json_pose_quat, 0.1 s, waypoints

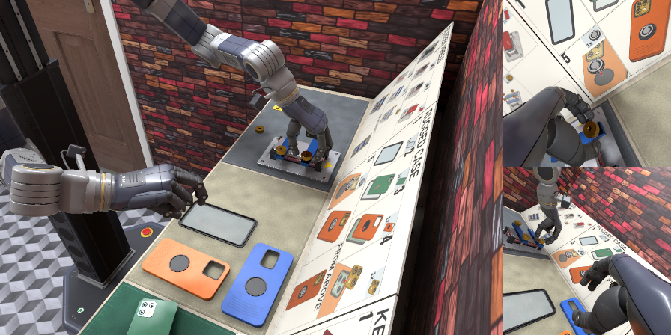R 436 -139 143, 39 35 -85, 63 57 53, 37, tips 15 20 125, 24 73 125, 6 73 125, -10 40 66, -21 39 59. L 559 171 69, -1 -1 -100, -100 -4 1, 34, tips 15 -23 124, 24 -71 125, 6 -72 125, -10 -41 62, -22 -39 56. Base. Camera 755 -508 635, -34 67 -66, 90 42 -3
{"right": {"position": [0.436, -0.139, 0.143], "rotation": [0.112, 0.393, 0.878, 0.250], "gripper": 0.037, "thumb": [0.015, 0.020, 0.125], "index": [0.024, 0.073, 0.125], "middle": [0.006, 0.073, 0.125], "ring": [-0.010, 0.040, 0.066], "little": [-0.021, 0.039, 0.059]}, "left": {"position": [0.559, 0.171, 0.069], "rotation": [0.005, 0.722, -0.691, -0.001], "gripper": 0.034, "thumb": [0.015, -0.023, 0.124], "index": [0.024, -0.071, 0.125], "middle": [0.006, -0.072, 0.125], "ring": [-0.010, -0.041, 0.062], "little": [-0.022, -0.039, 0.056]}, "base": [0.000, 0.000, 0.000]}

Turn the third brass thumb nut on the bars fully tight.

{"right": {"position": [0.436, -0.140, 0.143], "rotation": [0.111, 0.394, 0.877, 0.251], "thumb": [0.014, 0.020, 0.125], "ring": [-0.010, 0.041, 0.066]}, "left": {"position": [0.561, 0.171, 0.069], "rotation": [0.001, 0.911, -0.412, 0.001], "gripper": 0.035, "middle": [0.006, -0.071, 0.125], "ring": [-0.010, -0.040, 0.066], "little": [-0.021, -0.039, 0.058]}}
